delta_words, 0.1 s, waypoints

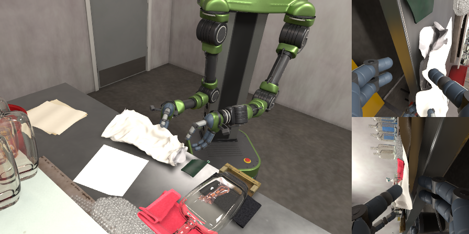R -13 625 865, -18 11 -98, -15 98 14, 22, tips 0 -20 146, 12 19 146, -12 19 147. L 112 621 780, -70 56 -45, -52 -83 -22, 50, tips 0 34 145, 12 -33 147, -12 -33 146. Camera 1403, 4 55 84, 100 -7 0

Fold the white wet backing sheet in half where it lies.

R right 0 tipaway 0 close 6t500505500i500496500m500494500 L down 1 open 1t500500500i500500500m500500500
